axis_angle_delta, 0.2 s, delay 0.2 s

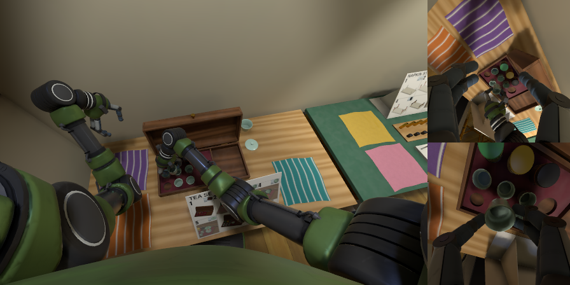R 397 231 160, 0 0 -100, 70 -72 0, 38, tips 0 -27 145, 12 28 147, -12 27 146. L 488 441 387, 0 0 -100, 90 -43 0, 63, tips 0 41 146, 12 -39 147, -12 -39 147. Base. Head 3 60. Camera 100 6 963, 49 2 -87, 5 -100 0

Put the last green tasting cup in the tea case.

right position: -4.6 4.2 -3.6; rotation: 0.00 0.01 1.00 13.1; gripper: 2.3; thumb: 0.0 0.8 -0.2; index: 0.0 -0.8 -0.2; middle: 0.0 -0.5 -0.1
left position: 0.0 0.0 0.0; gripper: 6.3; thumb: 0.0 0.0 0.0; index: 0.0 0.0 0.0; middle: 0.0 0.0 0.0
base: 0.0 0.0 0.0
head: 0.1 0.0
